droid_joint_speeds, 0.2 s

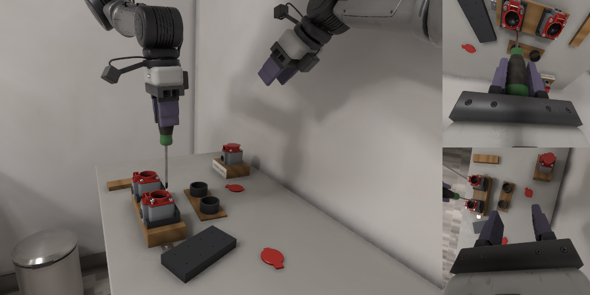R joints -19 37 -16 132 50 -62 -34, 293 -176 346, 29 60 -74, 91 -42 1, 50. L joints 51 11 -126 122 30 -81 -94, 142 15 255, 5 -5 -100, 68 73 0, 29. Torso joints 691. Base. Camera -353 -271 372, 91 30 -30, 33 -94 4

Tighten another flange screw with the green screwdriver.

[0.00, 0.00, 0.00, 0.00, 0.00, 0.00, 0.00, 0.47, -0.60, 0.29, 0.62, -0.02, -0.22, -0.52, 1.60, 1.00, 0.000, 0.000, 0.000, 0.00]
